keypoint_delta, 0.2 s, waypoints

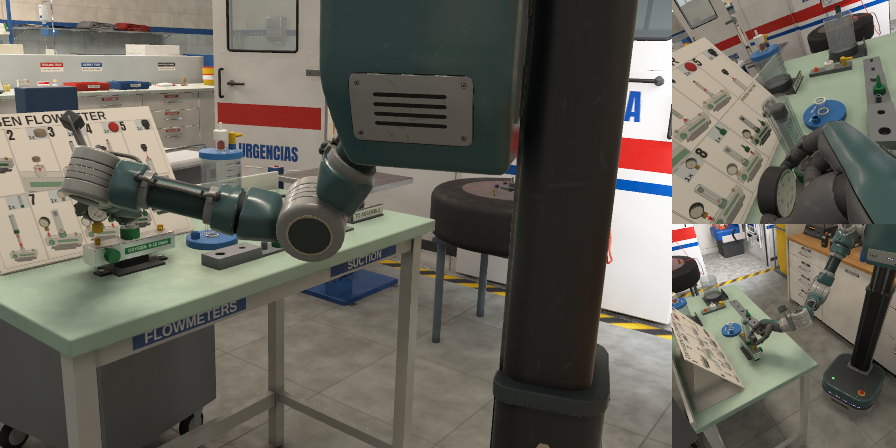R -407 271 1137, -64 54 55, 64 -1 76, 27, tips 14 18 124, 16 75 126, 6 45 62, -10 42 56, -22 42 51. Base. Camera 395, 1 25 97, 100 -2 0

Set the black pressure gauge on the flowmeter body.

R501499500509500511489501488t501515497i501485497m500500500r500499500l500500500 B500500500
